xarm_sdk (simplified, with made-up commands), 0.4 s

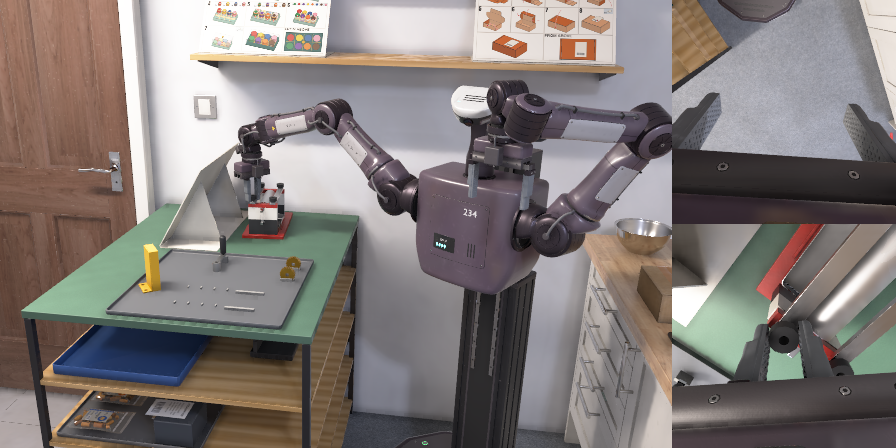R 95 -812 142, 0 0 -100, -99 14 0, 25. L 259 165 384, 0 0 -100, 0 100 0, 110. Base. Camera 1474 808 779, -70 -63 -33, -67 74 2
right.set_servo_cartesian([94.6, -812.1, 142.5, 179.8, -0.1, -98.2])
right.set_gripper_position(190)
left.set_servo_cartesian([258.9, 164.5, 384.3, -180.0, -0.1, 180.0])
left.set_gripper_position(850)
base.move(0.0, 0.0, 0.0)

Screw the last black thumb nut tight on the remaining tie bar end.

right.set_servo_cartesian([94.3, -812.7, 142.4, 179.8, 0.0, -143.9])
right.set_gripper_position(0)
left.set_servo_cartesian([259.3, 164.5, 384.2, -179.9, -0.1, 180.0])
